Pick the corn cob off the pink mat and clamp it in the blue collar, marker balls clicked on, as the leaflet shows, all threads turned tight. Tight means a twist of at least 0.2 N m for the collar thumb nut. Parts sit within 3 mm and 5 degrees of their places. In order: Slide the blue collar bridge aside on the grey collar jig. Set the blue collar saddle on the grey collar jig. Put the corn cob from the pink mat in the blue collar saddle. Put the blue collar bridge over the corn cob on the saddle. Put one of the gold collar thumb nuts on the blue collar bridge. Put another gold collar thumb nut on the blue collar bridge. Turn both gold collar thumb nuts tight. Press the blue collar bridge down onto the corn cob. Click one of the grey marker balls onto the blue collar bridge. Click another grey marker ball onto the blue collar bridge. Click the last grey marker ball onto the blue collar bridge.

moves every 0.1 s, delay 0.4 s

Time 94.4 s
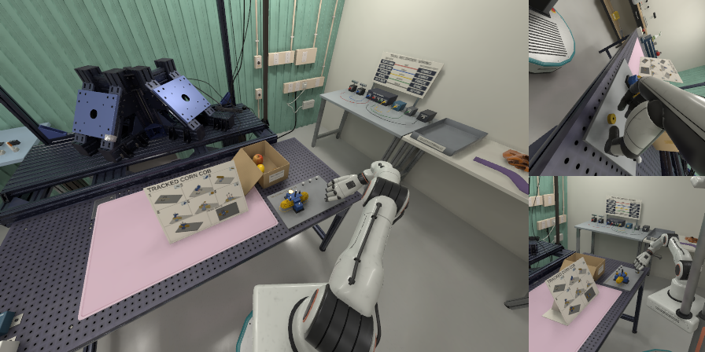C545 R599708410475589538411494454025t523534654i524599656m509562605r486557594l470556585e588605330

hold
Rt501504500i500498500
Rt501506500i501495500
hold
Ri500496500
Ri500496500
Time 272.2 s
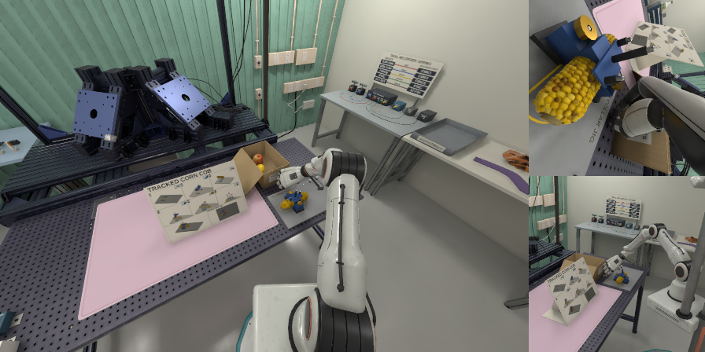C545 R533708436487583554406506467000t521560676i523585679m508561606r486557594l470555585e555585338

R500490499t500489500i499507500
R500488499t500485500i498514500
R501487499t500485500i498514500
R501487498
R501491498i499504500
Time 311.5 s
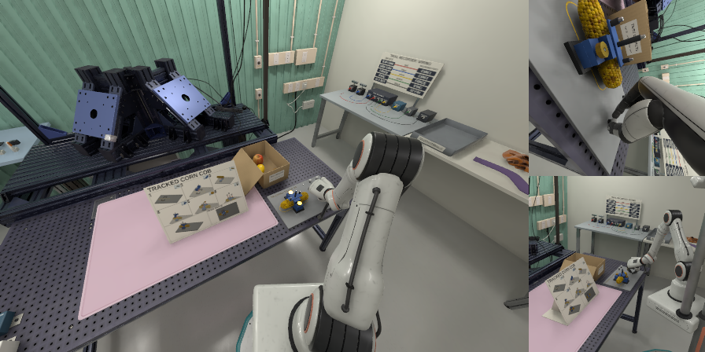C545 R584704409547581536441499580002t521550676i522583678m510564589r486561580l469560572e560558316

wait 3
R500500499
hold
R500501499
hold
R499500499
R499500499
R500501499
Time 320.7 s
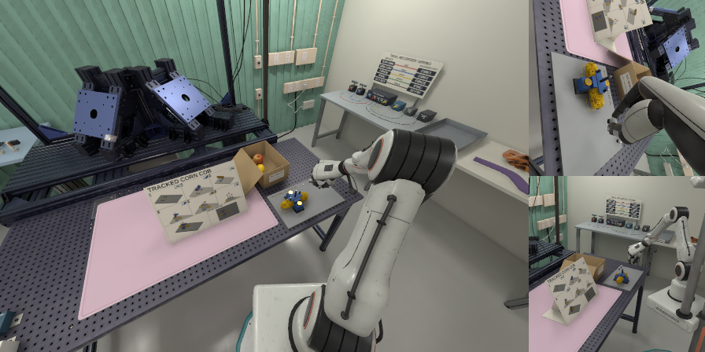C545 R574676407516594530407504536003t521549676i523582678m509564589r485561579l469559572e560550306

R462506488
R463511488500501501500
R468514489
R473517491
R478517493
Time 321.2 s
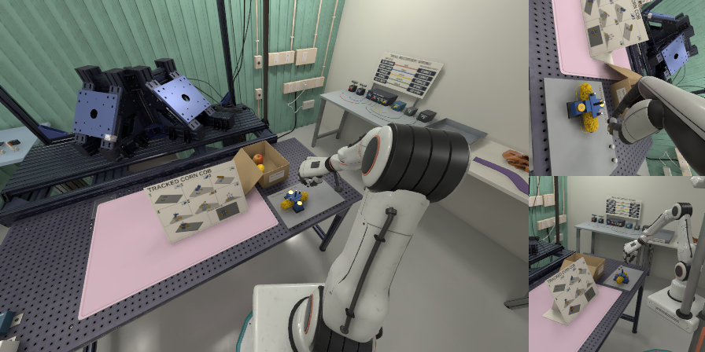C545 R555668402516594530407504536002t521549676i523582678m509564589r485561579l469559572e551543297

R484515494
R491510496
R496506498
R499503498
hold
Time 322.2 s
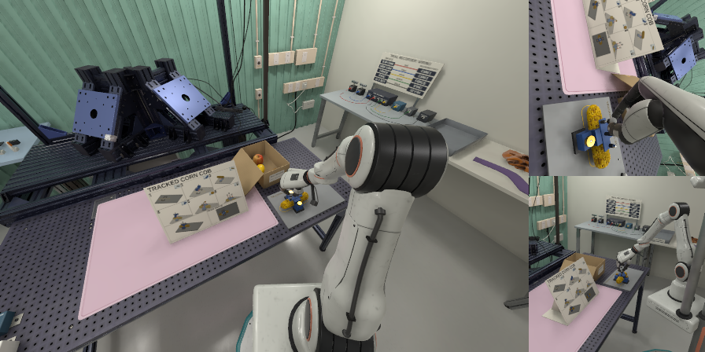C545 R536680396516594530407504537002t521549676i523582678m509564589r485561579l469559572e545543298

R501502499
R500502499
R500502499t504525492
R500502499
R500502499
R500499499
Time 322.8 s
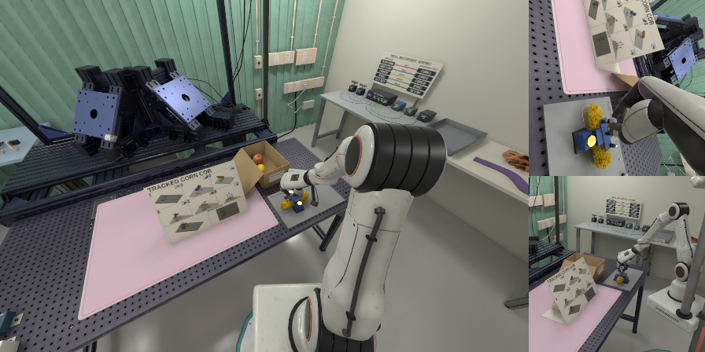C545 R536681396515594530407504537002t521549676i523582678m509564589r485561579l469559572e545543299

hold
hold
hold
hold
hold
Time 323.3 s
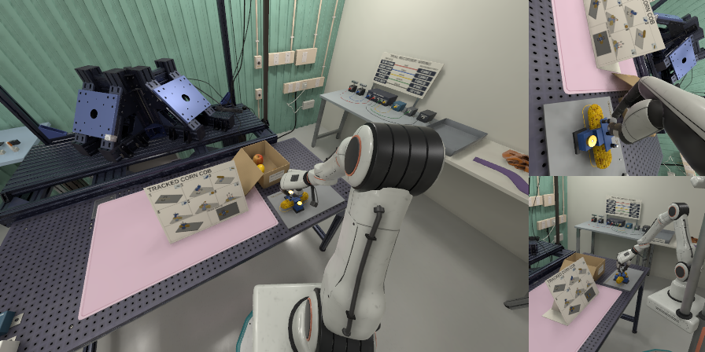C545 R536682396515594530407504537002t521549676i523582678m509564589r485561579l469559572e545544300

R501499499
hold
R501498498
hold
R501499498
hold
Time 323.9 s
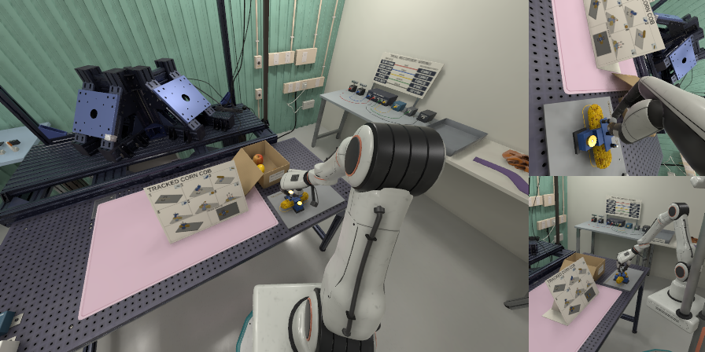C545 R536682396515594530407504537002t521549676i523582678m509564589r485561579l469559572e546544299

hold
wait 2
R499500500
hold
R500501499
hold
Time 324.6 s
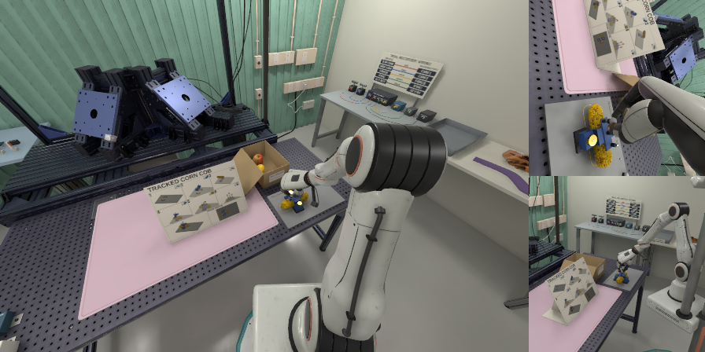C545 R536682395515594530407503537002t521549676i523582678m509564589r485561579l469559572e546543299

R500501499
R500502499
R500502499
R500501499
R500501499
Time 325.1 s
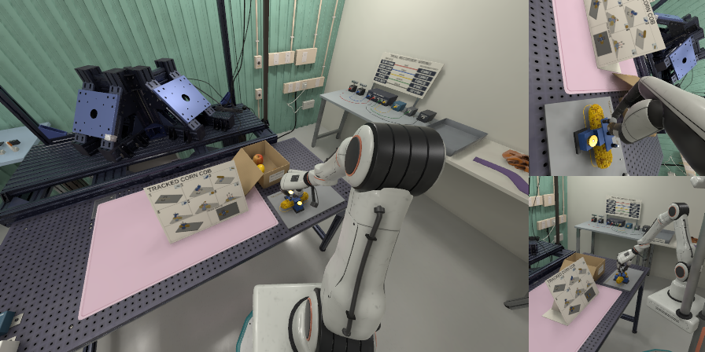C545 R536682395515594530407504537002t521549676i523582678m509564589r485561579l469559572e546544300

hold
hold
hold
hold
R501502499t505531488i505472488
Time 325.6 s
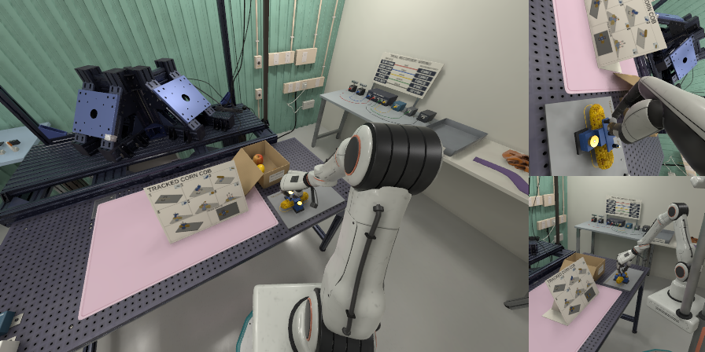C545 R536683395515594530407504537002t521549676i523582678m509564589r485561579l469559572e546544300

R501504500t506533487i506471487
R501506500t506534487i506469487
R501508500
R501510499
R502512500499500500500t504533487i506468486
hold
R501511500
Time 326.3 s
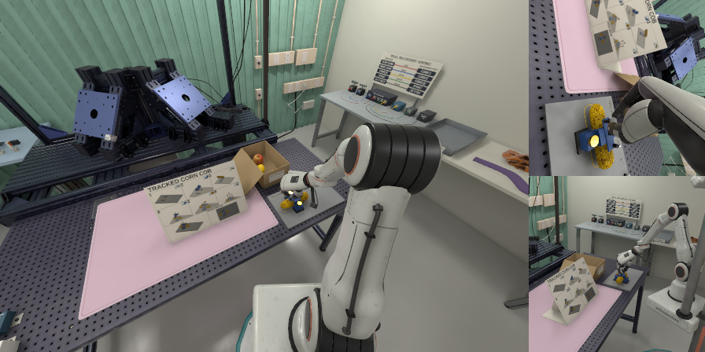C545 R536684396515594530407503537002t521549676i522582678m509564589r485561579l469559572e546544301

R501508500
R500504500
R500501499
R500499499
R500499499
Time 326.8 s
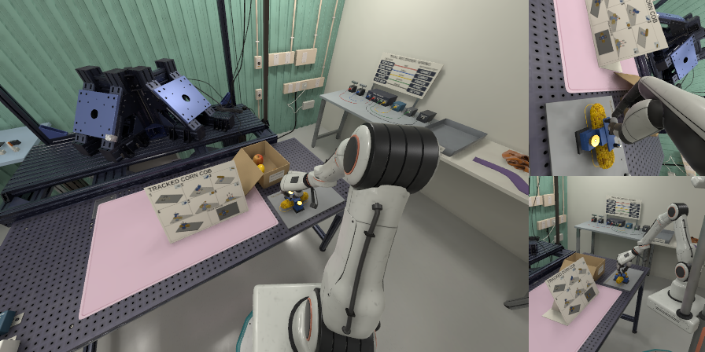C545 R536684396516594530407504537002t520550676i523582678m509564589r485561579l469559572e546545302

hold
hold
Rt502517495i502483494
Rt500499500i500499500
Ri500501500
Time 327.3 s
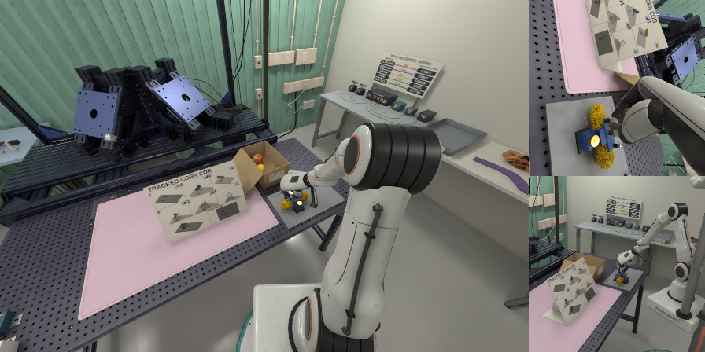C545 R536684395516594529407504537002t520550676i523582678m509564589r485561579l469559572e546544301

Rt500499500i500501500
Rt500499500i500502500
Rt501498500i500502500
Rt501491500i499509499m500499506r500498505l501498503
Rt502486500i499515499l500498504
Rt501489500i499512500m499498511r500498510l501497508
Rm499500506r500498507l500499505
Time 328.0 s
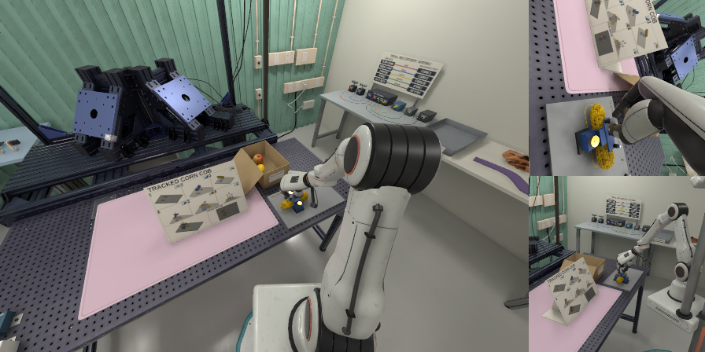C545 R536684395516594529407504537006t519547676i523585678m509564589r485561579l469559572e546544301

Rm500501506r500500505
Ri499500500m500500503r500500503l501500502
R500498499m500500503r500500503l501500502
R500497499m500500503l501500502
R500494499m500500503r500499502l500500502
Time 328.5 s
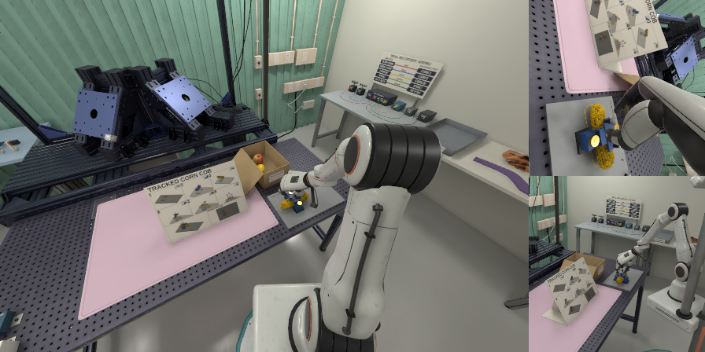C545 R536684395515594529407504537025t521534676i522599678m509562599r486558589l469556580e546544301

R500490499
R501486501500501500500l501499502
R503484503499502501500
R507483508498502501500
R511484513498503501500
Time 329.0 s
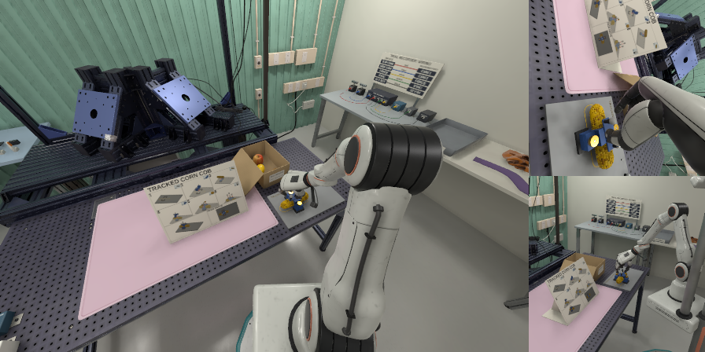C545 R536683395515594529407504537026t521534676i521600678m509562604r486557593l469556583e546544300

R515488519497504502500
R519492524497505503500
R523495529497506503500
R526497533497507502500
R527499534497507502500
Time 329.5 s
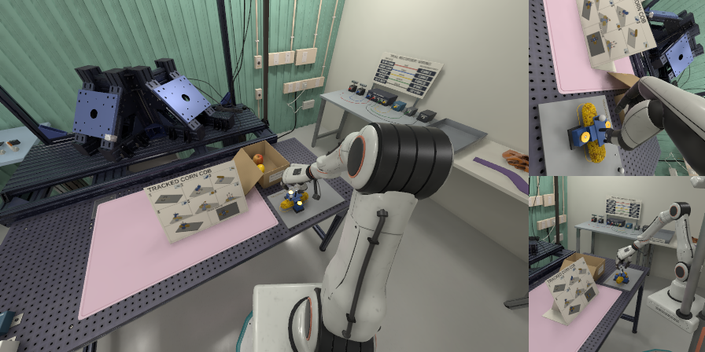C545 R539675399515595527408503540026t521534676i521600678m509562605r486557594l470555584e546543298

R528499534497506502500
R527501533497506502500
R526504532497507502500
R524510531497507501500
R523516529498507501500
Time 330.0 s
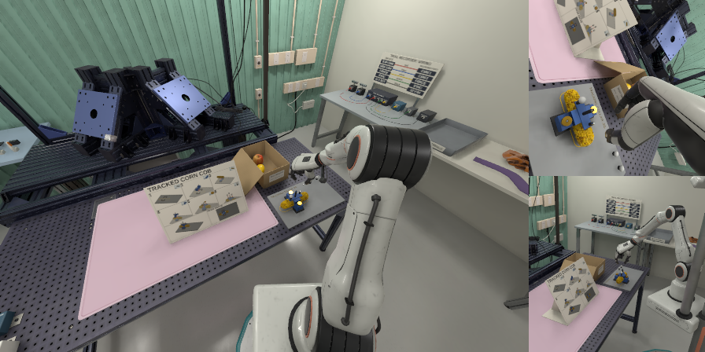C545 R551673415513597518413502550026t521534676i521600678m509562605r486557594l470555585e552550309

R521523527498507501500
R518528524498507501500
R515531521498506501500
R513531516498505501500
R510527512499504500500
